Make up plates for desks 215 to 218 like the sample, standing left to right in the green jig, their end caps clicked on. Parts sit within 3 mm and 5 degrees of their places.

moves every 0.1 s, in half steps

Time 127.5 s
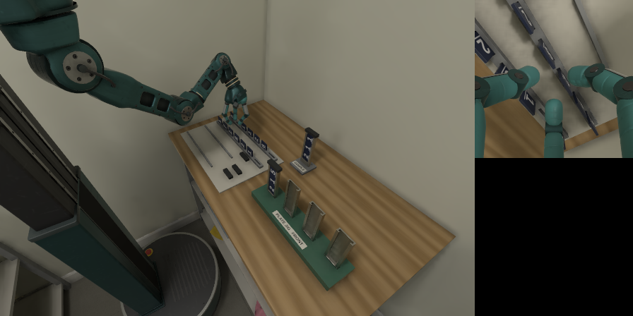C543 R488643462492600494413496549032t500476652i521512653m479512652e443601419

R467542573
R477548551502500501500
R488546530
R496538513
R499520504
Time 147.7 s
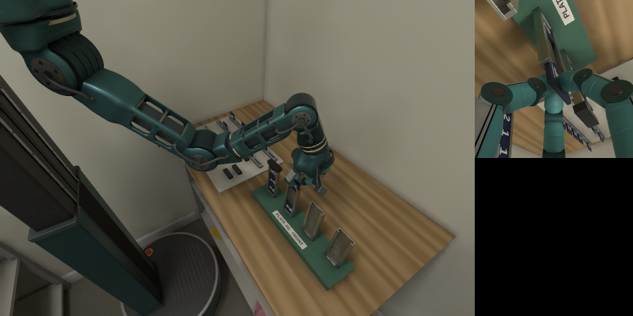C543 R537626357485597520414477546002t500493652i511507652m494504652e472598361

hold
hold
R500502500i486492492m512493492
Rt500504497i491495495m506497495
Rt500492500i502501499m494503499
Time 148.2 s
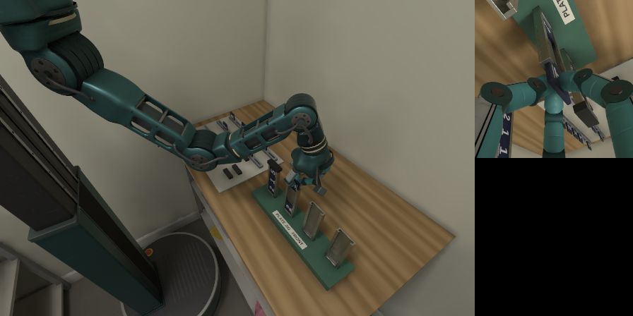C543 R537626357485597520414477546003t500492652i512507652m493504651e472598361

R500498500t500484500i509505500m486508500
R500486500t500483501i510506500m485509501
R500474500m488507502
R500470500t500496500i503502500m495503501
R498472499
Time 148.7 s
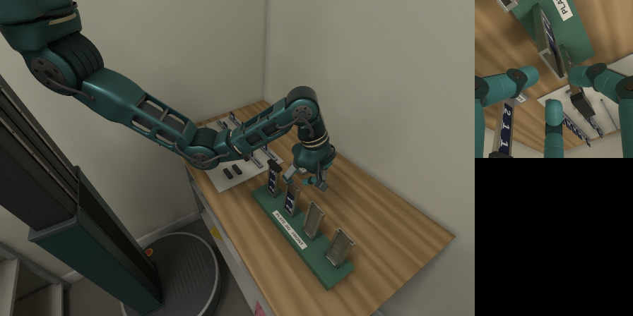C543 R537622357485597520414477546033t500475652i521512652m478512652e474596361

R500482500t500501500m501500500
R500492500
hold
hold
R496500524498500499500
R491500552496500501500
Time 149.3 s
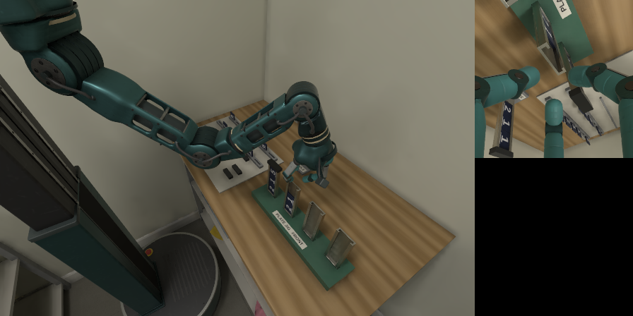C543 R536620359485597520414478546032t500476652i521512652m479512652e474595362

R487500582496500501500
R483500600494500500500
R482502610494498500500
R482504612494498500500
R483516608494500498500
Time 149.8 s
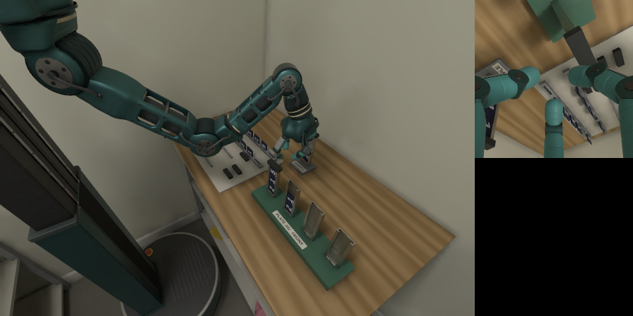C543 R533620381485598515414480547032t500476652i521512652m479512652e472598377

R481530606494500498500
R482540604494500500500
R485542602494500500500
R485546602496500501500
R483546602496500499500
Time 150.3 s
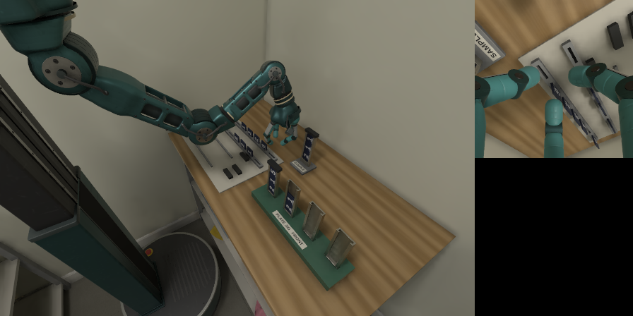C543 R528630411486599509414483548032t500476652i521512652m479512652e466600392

R483544602494500498500
R483544602494500498500
R484546598494500498500
R487550590496500499500
R489552572498500499500
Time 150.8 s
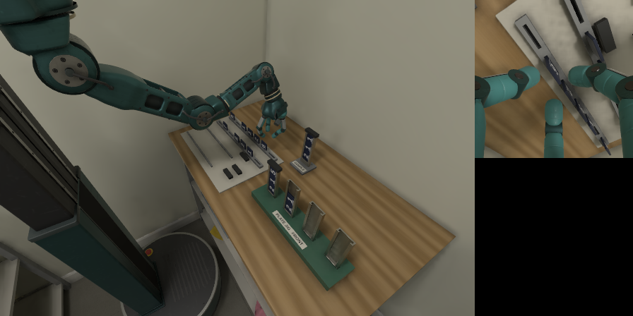C543 R524643437487599503414487549032t500476652i521512652m479512652e463596407

R491556552498500499500
R495550528
R500538513
R499520502
R500506500
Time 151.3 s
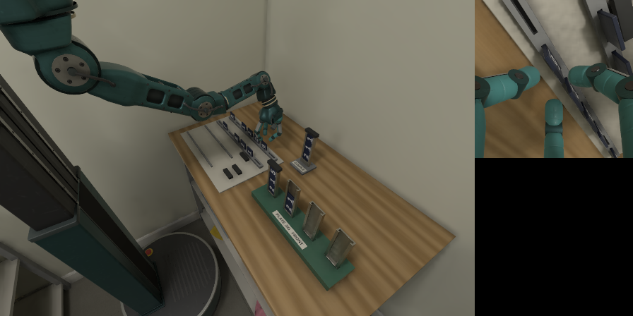C543 R523654444487599502414487549032t500476652i521512652m479512652e463592411

hold
hold
R500516500t500502500i499499500m502499500
R498532499t500504500i497498500m504498500
R498536499t500504500
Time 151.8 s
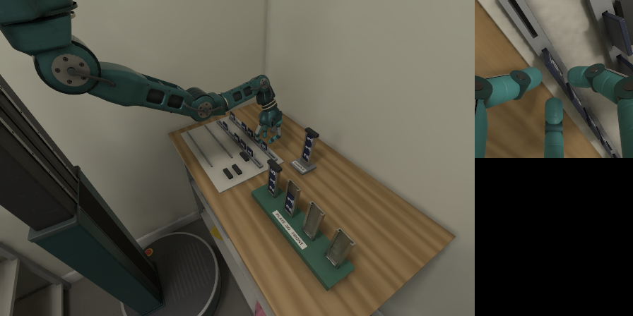C543 R522658444487599503414487549027t500479652i520511652m481511652e463592411

R500532500t500504500i497498500m504498500
R500524500t500504500i497498500m504498500
R500516500t500504500i497498500m504498500
Rt500504500i497498500m504498500
Rt500504500i497498500m504498500
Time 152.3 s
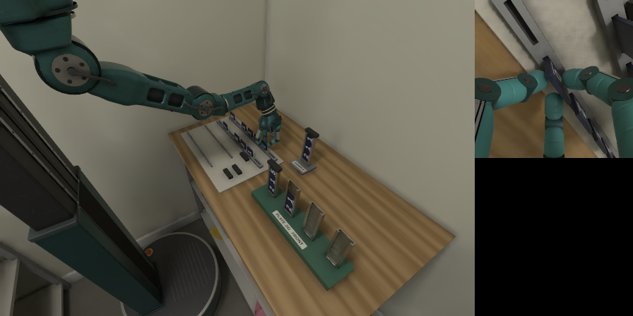C543 R522663445487599503414487549016t500485652i515509652m487508652e463591412

R501500498t500504500i497498500m504498500
Rt500504500i496498500m504498500
Rt500504500i496498500m504497500
Rt500504500i496498500m505497500
Rt500499500i501500500m505497500
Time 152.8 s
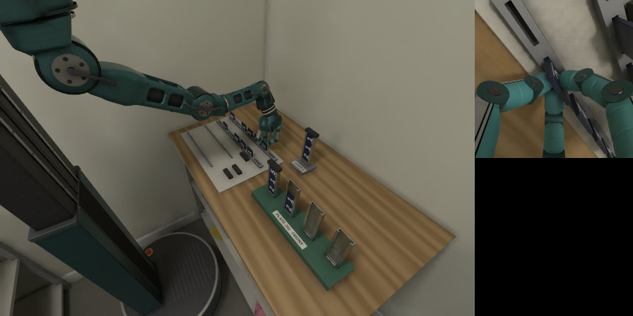C543 R522663444487599503414487549006t500490653i512507653m492505653e463591412

Rt500500499i499499499
R500496500t500504498i493496497m506497496
R500476500t500509496i488493493m510494492
R501450496t500511495i485491491m513492490
R503424478498500499500
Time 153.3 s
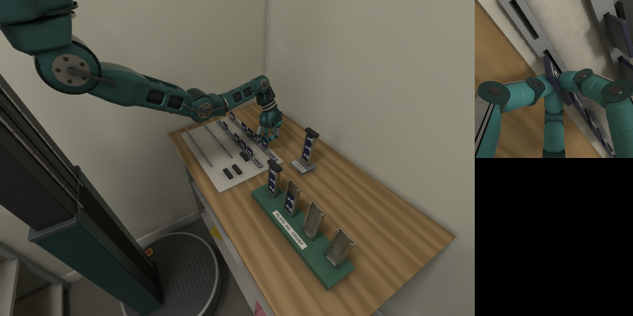C543 R523656444487599503413488549002t500492651i511507652m494503652e463593411

R504412457496500499500
R506416430496498499500
R511430411494500498500
R512440401492500497500
R513444399492500497500
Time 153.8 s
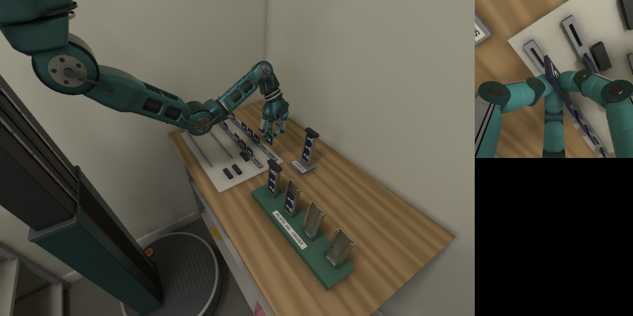C543 R525636423490600498413493549002t500492651i511507652m494503652e462599402

R513446397492500497500
R513446399492500497500
R513446399492500497500
R513446399492500497500
R513446399492500497500
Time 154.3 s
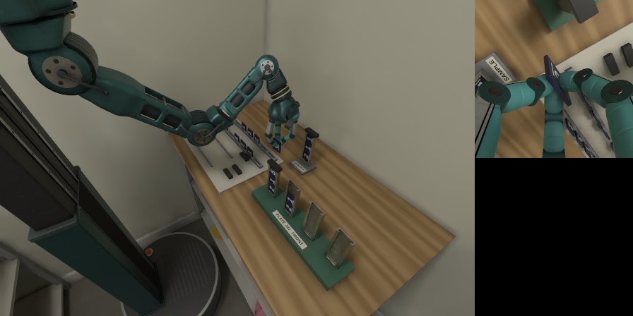C543 R528622396493599492413498549002t500492651i511507652m494503652e465601391

R513448397492500497500
R513454399493500496500
R513462399493500496500
R512480409494500498500
R512498420494500498500
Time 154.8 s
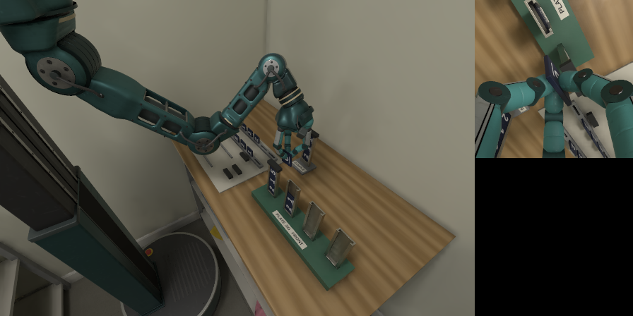C543 R532613370496599487413503549002t500492651i511507652m494503652e470600380

R510508440
R506510458496500499500
R501506477
hold
hold
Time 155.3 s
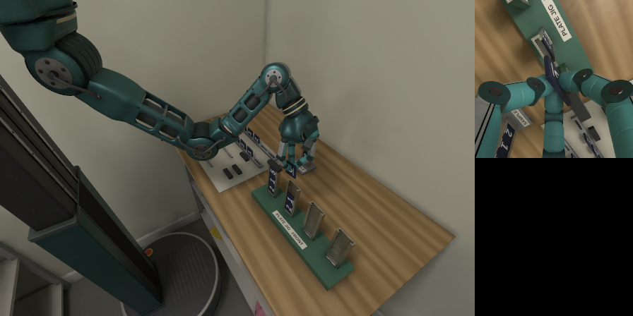C543 R533614362497599485413504549002t500492651i511507652m494503652e469601375

hold
R507510492501500498500
R513520481501502496500
R513524475501502496500
R511520479501502496500
